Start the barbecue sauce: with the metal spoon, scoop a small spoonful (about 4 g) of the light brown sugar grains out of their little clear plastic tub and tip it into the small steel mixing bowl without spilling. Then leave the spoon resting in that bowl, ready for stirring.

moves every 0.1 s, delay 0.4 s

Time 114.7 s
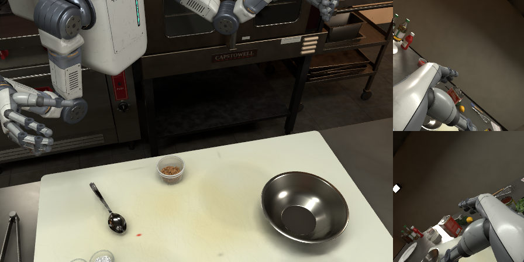C543 R434617384599515491494483402096t515488623i521606624m504606625r487607622l472604602e412665452 L559587449442512419420511559096t515512623i521394624m504394625r487393622l472396602e526634524

hold
R500503500 L500503500
R500510500e501509501 L500510500e500509500
R500518500e500518500 L500518500e500518500
R500522500e500522500 L500523500e500522500
R500522500e501521501 L500523500e499522500
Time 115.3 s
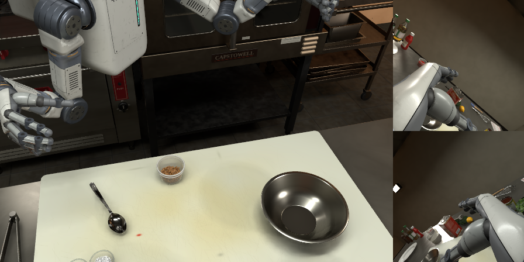C543 R434618384599515491494483402096t515488623i521606624m504606625r487607622l472604602e412665452 L559587449442512419420511559096t515512623i521394624m504394625r487393622l472396602e526634524

R500519500e500520499 L500519500e500520500
R500512500e497517497 L500512500e502514499
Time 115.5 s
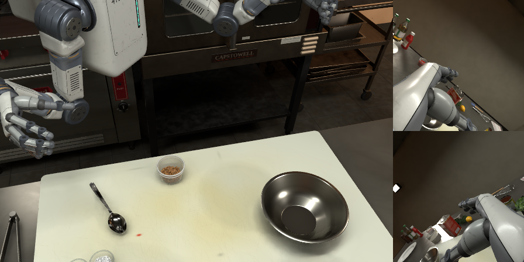C543 R434621384599515491494483402096t515488623i521606624m504606625r487607622l472604602e413666453 L558590449442513419420511559096t515512623i521394624m504394625r487393622l472396602e525635525

hold
L500500500
